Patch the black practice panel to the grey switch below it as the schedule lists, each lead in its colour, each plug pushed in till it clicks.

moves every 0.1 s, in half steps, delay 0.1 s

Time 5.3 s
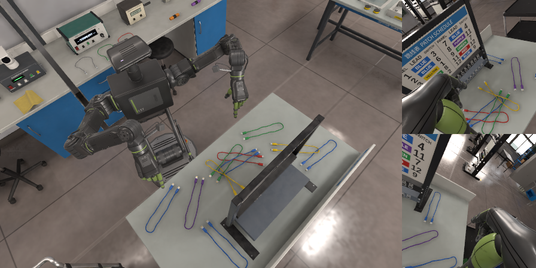C560 R444713328500600500543501410072t515488623i516605624m506544575r490540566l479539560e364699354 L525721412473596497471495595072t515512623i516395624m506456575r490460567l479461560e528713504

L527574532490506527500
L525576536490504525500
L520578539490502525500e484600526
L516576543490500523500e475584531
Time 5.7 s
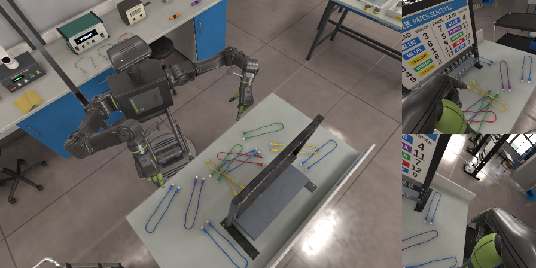C560 R444713328500600500543501410072t515488623i516605624m506544575r490540566l479539560e364699354 L531738419454589491476497597072t515512623i516395624m506456575r490460567l479461560e528738509

L513570545491498519500
L510562542493498517500
L506552537494496513500e471554520
L503544533496496512500e473540520
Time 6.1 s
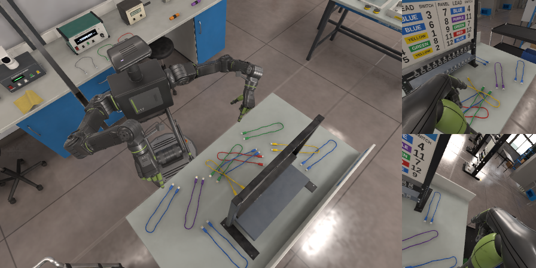C560 R443713328500600500543501410072t515488623i516605624m506544575r490540566l479539560e364699354 L534753428442580485474499597072t515512623i516395624m506456575r490460567l479461560e521753515

L500532524497498508500e480528513
L498518516497498504500e487516508
hold
hold
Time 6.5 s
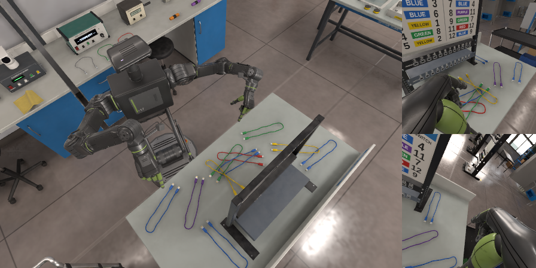C560 R444713328500600500543501410072t515488623i516605624m506544575r490540566l479539560e364699354 L534759432438577482472500596072t515512623i516395624m506456575r490460567l479461560e517758517

hold
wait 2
L496494501
hold
L494496501
